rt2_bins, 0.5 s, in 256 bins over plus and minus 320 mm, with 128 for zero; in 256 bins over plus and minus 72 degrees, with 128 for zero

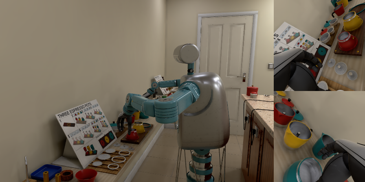R 523 -469 97, 0 0 -100, 94 34 0, 87, tips 15 -4 124, 24 98 126, 6 98 125. L 416 272 133, 0 0 -100, -82 57 0, 62, tips 15 -9 124, 24 -85 125, 6 -85 125. Base. Camera -18 1403 551, 30 -94 -16, -95 -31 0

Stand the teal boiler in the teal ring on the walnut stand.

0 127 128 120 128 128 128 63 128 132 128 128 125 128 128 124 128 128 128 128 128 128 128 91 128 128 128 128 128 128 128 128 128 128 128 128
